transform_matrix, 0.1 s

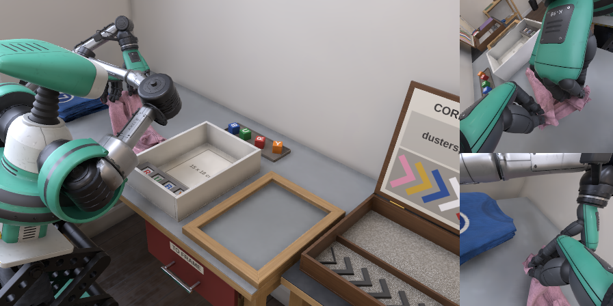R 438 245 112, 3 10 -99, 92 38 7, 0, tips 14 41 125, 22 52 126, 3 50 125, -12 47 122, -28 49 109. L 530 232 111, -7 12 -99, 18 98 11, 0, tips 16 -39 125, 21 -52 126, 5 -50 124, -13 -47 121, -28 -49 109. Base. Camera -276 -1080 873, 58 59 -56, 72 -69 2
right matrix: -0.381 0.924 0.032 0.438 0.921 0.376 0.103 0.245 0.083 0.069 -0.994 0.112; gripper: 0.000; thumb: 0.014 0.041 0.125; index: 0.022 0.052 0.126; middle: 0.003 0.050 0.125; ring: -0.012 0.047 0.122; little: -0.028 0.049 0.109
left matrix: -0.981 0.178 -0.072 0.530 0.168 0.978 0.124 0.232 0.092 0.110 -0.990 0.111; gripper: 0.000; thumb: 0.016 -0.039 0.125; index: 0.021 -0.052 0.126; middle: 0.005 -0.050 0.124; ring: -0.013 -0.047 0.121; little: -0.028 -0.049 0.109
base: 0.000 0.000 0.000

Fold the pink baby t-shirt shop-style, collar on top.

right matrix: -0.373 0.927 0.030 0.436 0.922 0.367 0.119 0.230 0.099 0.072 -0.992 0.121; thumb: 0.021 0.081 0.101; index: 0.018 0.026 0.113; middle: 0.005 0.040 0.119
left matrix: -0.982 0.177 -0.065 0.528 0.167 0.976 0.139 0.219 0.088 0.126 -0.988 0.120; thumb: 0.021 -0.081 0.102; index: 0.019 -0.027 0.114; middle: 0.005 -0.042 0.119; ring: -0.013 -0.046 0.122
